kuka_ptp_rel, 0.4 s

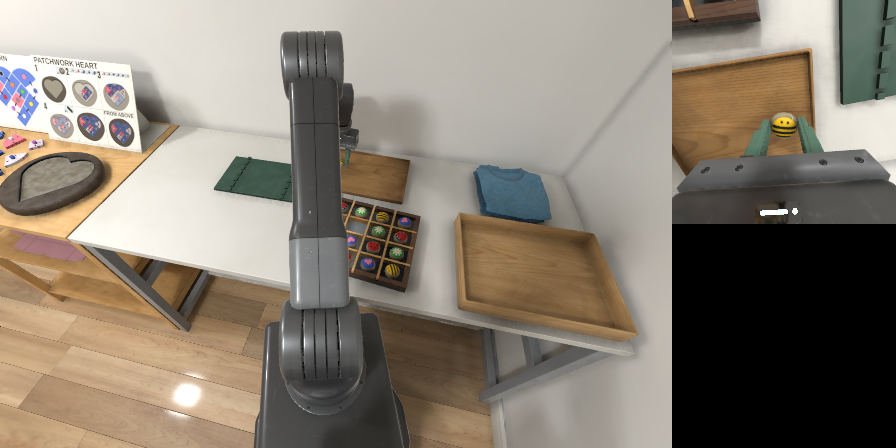R joints 3 61 55 0 63 21, 711 -99 878, 0 0 -100, 41 91 0, 38. Torso joints 476. Base. Camera -90 -8 1513, 63 -6 -77, -10 -100 0

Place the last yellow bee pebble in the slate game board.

PTP_REL {A1 1.15, A2 -9.97, A3 18.94, A4 0.02, A5 -8.93, A6 -1.19}
GRIP(35.5)
